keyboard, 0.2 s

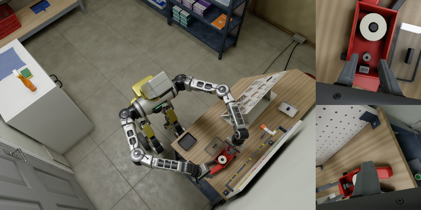R 170 1423 250, 66 74 -8, -70 58 -42, 0. L 314 1473 417, -18 97 -18, -69 0 72, 36. Base. Camera 1544, -9 88 46, 99 10 0

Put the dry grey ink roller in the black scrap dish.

L> f14
